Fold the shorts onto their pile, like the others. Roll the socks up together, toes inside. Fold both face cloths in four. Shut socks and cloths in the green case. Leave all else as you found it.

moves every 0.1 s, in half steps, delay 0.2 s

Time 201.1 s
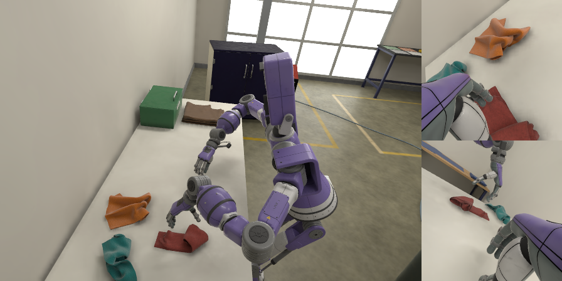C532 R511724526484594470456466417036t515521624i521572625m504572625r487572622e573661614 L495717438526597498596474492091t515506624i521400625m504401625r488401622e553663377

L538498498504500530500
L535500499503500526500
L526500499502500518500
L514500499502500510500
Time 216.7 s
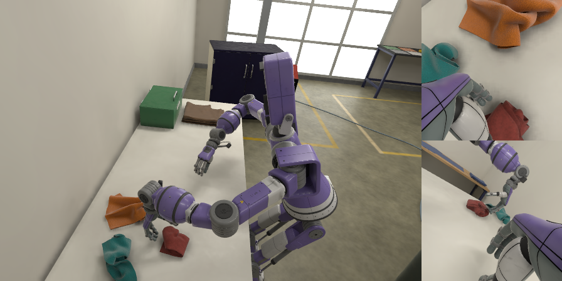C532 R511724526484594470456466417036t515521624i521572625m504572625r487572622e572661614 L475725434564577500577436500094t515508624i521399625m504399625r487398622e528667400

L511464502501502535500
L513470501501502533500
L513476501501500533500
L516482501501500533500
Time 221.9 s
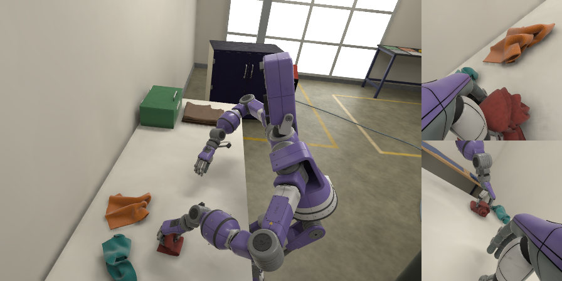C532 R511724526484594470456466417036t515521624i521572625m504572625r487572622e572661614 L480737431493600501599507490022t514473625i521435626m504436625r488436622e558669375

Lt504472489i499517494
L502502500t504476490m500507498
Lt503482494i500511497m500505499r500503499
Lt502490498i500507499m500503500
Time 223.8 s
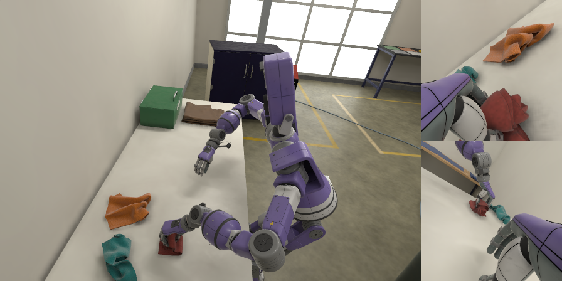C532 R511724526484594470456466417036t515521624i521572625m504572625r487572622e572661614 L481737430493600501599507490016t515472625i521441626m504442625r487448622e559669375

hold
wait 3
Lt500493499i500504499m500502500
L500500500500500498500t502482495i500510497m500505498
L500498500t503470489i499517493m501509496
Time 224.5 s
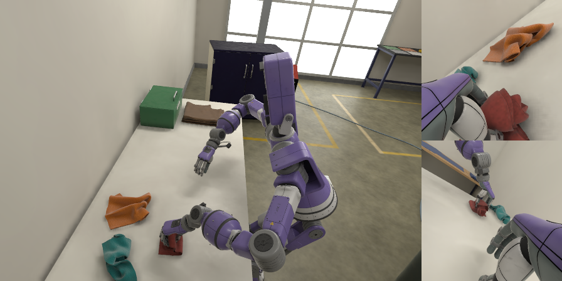C532 R511724526484594470456466417036t515521624i521572625m504572625r487572622e572661614 L481737430493600501599507490016t515472625i521441626m504442625r487448622e559669375

L500498502500500498500t505462483i498522490m501512495r500502500
hold
L500498500500500498500
Lt505463483i496520491m500512495r500503499
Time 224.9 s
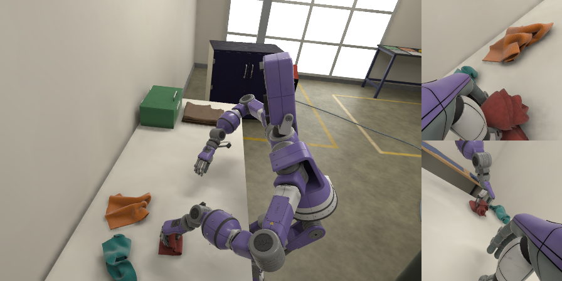C532 R511724526484594470456466417036t515521624i521572625m504572625r487572622e572661614 L481737430494600501599506490009t515468624i523445625m504444625r487448622e559669375

L498500500
Lt505462482i496521490m501512494
Li499523490m502513494r501503499
L500500500
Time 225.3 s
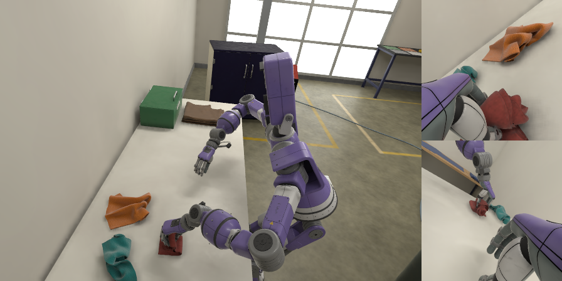C532 R511724526484594470456466417036t515521624i521572625m504572625r487572622e572661614 L481737430495600501599505490009t514468624i520445625m503445625r487450622e559669375

Lt505461482
hold
L500500500500500498500i498523489
L500496498499500494500t505460481m499513494
L500492498499500486500
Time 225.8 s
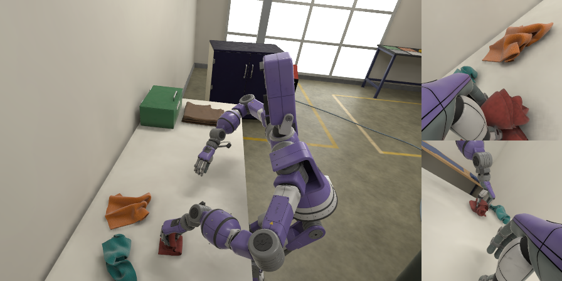C532 R511724526484594470456466417036t515521624i521572625m504572625r487572622e572661614 L481737430495600501599505490009t514469625i521446626m505445625r487451622e559669375

L500488500498500480500
L498486500497500474500
L498486500496500472500t506459481m503513494r500502500
L500488498498500472500i497523489e468488515
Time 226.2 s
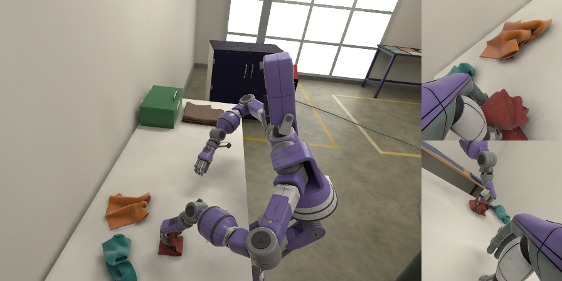C532 R511724526484594470456466417036t515521624i521572625m504572625r487572622e572661614 L482735430505600499599495490008t514469625i522446626m502446625r487451622e557668376

L500490500498500472500
L500492498496500472500
L500494500496500472500
L500494500496500472500
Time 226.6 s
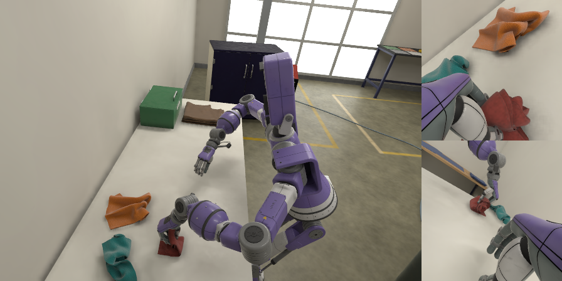C532 R511724526484594470456466417036t515521624i521572625m504572625r487572622e572661614 L482733430525597498596475490008t515470625i522447626m505446626r487451623e550666379

L500496500496500470500
L500496500498500470500
L502498500498500472500
L502498500496500472500
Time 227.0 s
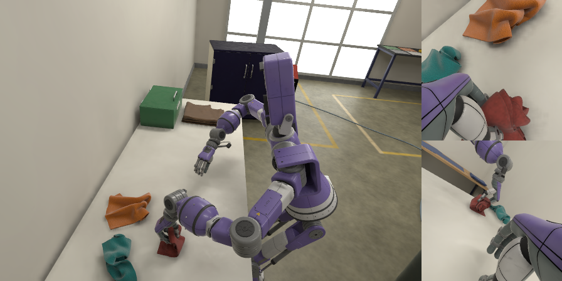C532 R511724526484594470456466417036t515521624i521572625m504572625r487572622e572661614 L483732430544589495589455491008t515470625i522448626m505447626r487451622e544666383

L502498500496500472500
L502500500496500472500
L502502500496500472500
L502502500496500472500
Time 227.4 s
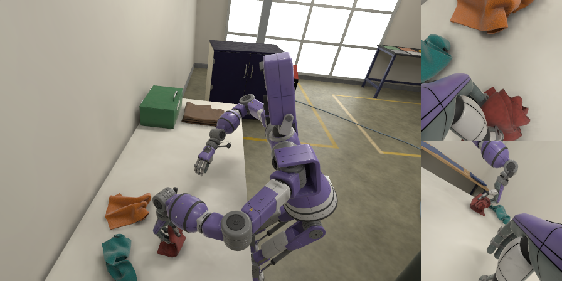C532 R511724526484594470456466417036t515521624i521572625m504572625r487572622e573661614 L484731430562579494578438492008t515470625i522448626m505447625r487452622e537667389

L502502500496500472500
L504504499496500472500
L504504499496502472500
L504506499496502470500
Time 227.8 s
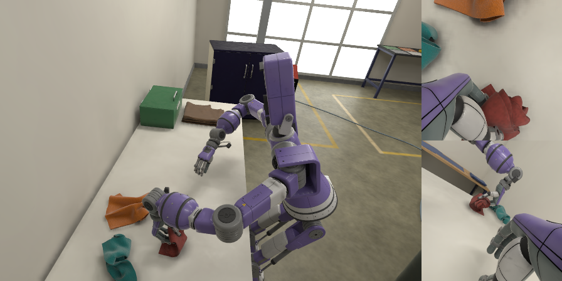C532 R511724526484594470456466417036t515521624i521572625m504572625r487572622e573661614 L485731429576565493565424494008t515470625i522448626m505447625r487452622e531668397

L504506499496500472500
L506508499496500472500
L506510499498500472500
L506510499498500472500
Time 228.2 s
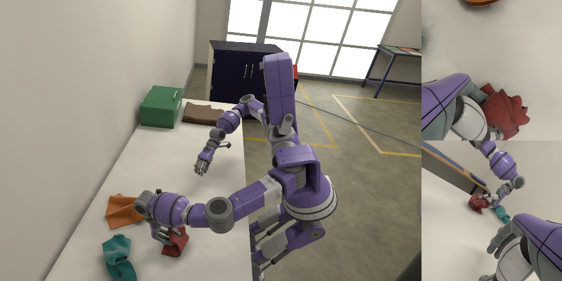C532 R511724526484594470456466417036t515521624i521572625m504572625r487572622e573661614 L487731429587548491548412495008t515470625i522448625m505447625r487452622e525670406

L506510499497500474500
L504508499495502478500
L502508500497502484500m500512494
L504502499498500490500e487506584
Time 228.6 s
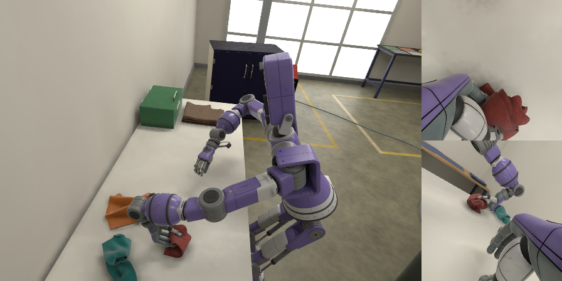C532 R511724526484594470456466417036t515521624i521572625m504572625r487572622e572661614 L488732429595530491530405497008t515470625i522448625m505447625r487452622e520672420

L504500499499500494500e494500548
Lt505457480e497500517
hold
hold
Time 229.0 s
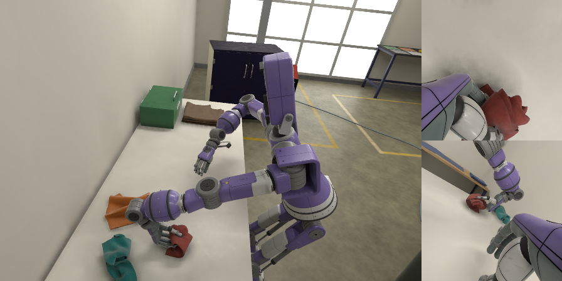C532 R511724526484594470456466417036t515521624i521572625m504572625r487572622e572661614 L489733429597524490524403498008t515470625i522448625m504447625r487452622e517674436

hold
hold
L502500500
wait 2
L500502500501500504500e508496449
L506502501502500508500
L512500498502500508500
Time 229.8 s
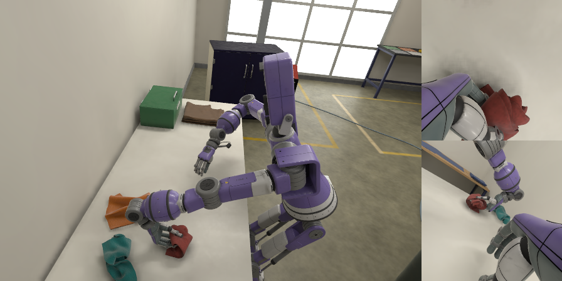C532 R511724526484594470456466417036t515521624i521572625m504572625r487572622e573661614 L489733429597524490524403498008t515470625i522448625m504447625r487452622e516674436

L510500500502500508500
hold
L502500502500498502500
L502500500
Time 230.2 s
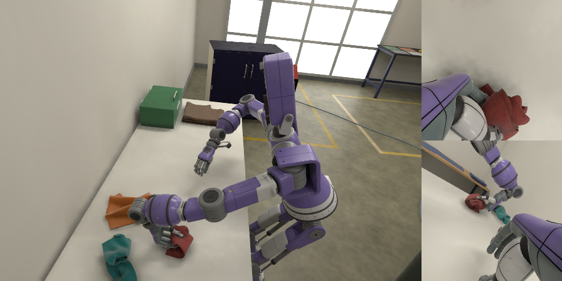C532 R511724526484594470456466417036t515521624i521572625m504572625r487572622e572661614 L490733429595530490530405497008t515470625i522448625m504447625r487452622e520673420

hold
hold
L498498500500500500500t504458482i497521490
L498498500500500502500t503469489i498511495m500504497r500494500
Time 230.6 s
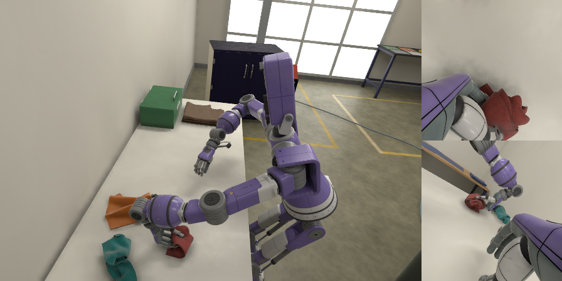C532 R511724526484594470456466417036t515521624i521572625m504572625r487572622e572661614 L491733429595531491531405497008t515470625i522448625m504447625r487452622e521673418

L496496501501500504500t501493497i499491500m500489500r499484501
L496496499501500504500t500511499i500482500m500483500r500476500
L496494499499500504500t500515499i499480499m500486499r501483499
L496494501499500506500t500516499i499483498m500485499
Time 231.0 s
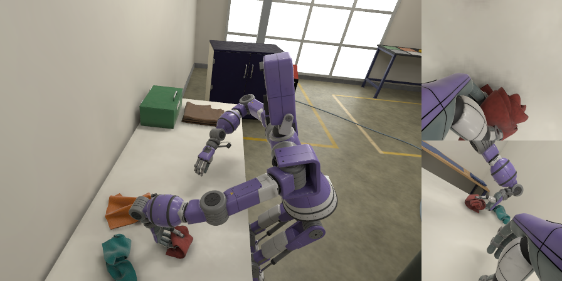C532 R511724526484594470456466417036t515521624i521572625m504572625r487572622e572661614 L490733429594533491533406496013t515468625i521441626m504439625r487441623e521672417

L496496501501500506500t500506500i500492499m500492500r500494499
L496496501501500504500t500500501i500499500m500497500r500496500
L496496501501500504500t500498501i500502501m500501501
L496494501501500506500t500498500i500502501
